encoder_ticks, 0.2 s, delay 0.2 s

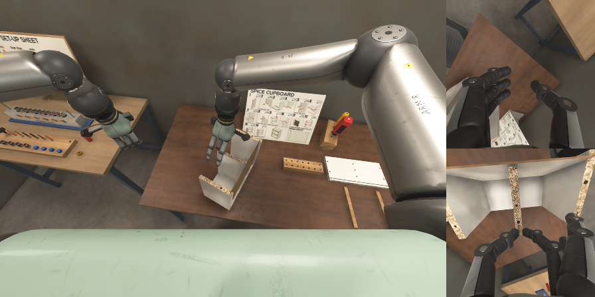R joints 98 11 -109 94 -70 10 23, 489 -1 298, -7 5 -100, -86 50 8, 3, tips 0 -11 145, 23 81 144, 0 10 146, -23 78 145. L joints 119 62 -125 121 -71 -8 -8, 497 352 356, 24 8 -97, 87 43 25, 34, tips 0 26 145, 23 -25 147, 0 -25 147, -23 -25 146. Torso joints 920. Base. Head 0 57. Camera 125 3 852, 54 0 -84, 0 -100 0
3161,2177,808,3117,1255,2166,2309,3,0,-11,145,23,81,144,0,10,146,-23,78,145,3398,2759,624,3424,1236,1959,1952,34,0,26,145,23,-25,147,0,-25,147,-23,-25,146,920,0,0,2048,2049,2700

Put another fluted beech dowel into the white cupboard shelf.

3144,2173,798,3104,1265,2154,2300,0,0,-7,142,23,82,144,0,1,143,-23,79,145,3398,2759,625,3424,1235,1959,1952,34,0,27,145,23,-25,146,0,-24,147,-23,-25,146,920,0,0,2048,2049,2700
